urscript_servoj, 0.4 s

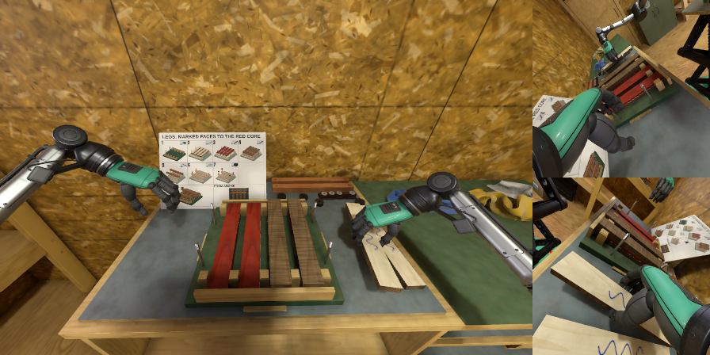R joints 34 49 -13 90 91 -94 -66, 472 -295 450, 1 4 -100, 11 99 4, 42, tips 16 18 125, 21 74 125, 3 74 125, -13 74 121, -28 69 109. L joints 56 55 -28 84 108 -98 -64, 487 283 558, 0 -15 -99, -3 99 -15, 60, tips 15 -9 124, 21 -84 126, 4 -84 126, -13 -85 122, -28 -87 109. Torso joints 273. Base. Head 0 26. Camera 135 0 870, 85 0 -52, 0 -100 0
servoj([0.5944, 0.8592, -0.2352, 1.5792, 1.5819, -1.6453, -1.1540]) # right
rq_move(145) # right
set_thumb([0.016, 0.018, 0.125]) # right
set_index([0.021, 0.074, 0.125]) # right
set_middle([0.003, 0.074, 0.125]) # right
set_ring([-0.013, 0.074, 0.121]) # right
set_little([-0.028, 0.069, 0.109]) # right
servoj([0.9769, 0.9522, -0.4880, 1.4606, 1.8832, -1.7039, -1.1200]) # left
rq_move(95) # left
set_thumb([0.015, -0.009, 0.124]) # left
set_index([0.021, -0.084, 0.126]) # left
set_middle([0.004, -0.084, 0.126]) # left
set_ring([-0.013, -0.085, 0.122]) # left
set_little([-0.028, -0.087, 0.109]) # left
set_torso([0.273])
set_base([0.000, 0.000, 0.0000])
set_head([0.0002, 0.4516])

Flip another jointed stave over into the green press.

servoj([0.7157, 0.8310, -0.1640, 1.6194, 1.7322, -1.7360, -1.0014]) # right
rq_move(184) # right
set_thumb([0.019, 0.060, 0.109]) # right
set_index([0.020, 0.048, 0.117]) # right
set_middle([0.004, 0.062, 0.122]) # right
set_ring([-0.012, 0.068, 0.120]) # right
servoj([0.8972, 0.8851, -0.3734, 1.4537, 2.0782, -1.6248, -1.1024]) # left
set_middle([0.004, -0.085, 0.126]) # left
set_little([-0.027, -0.087, 0.109]) # left
set_base([0.000, 0.000, -0.0001])
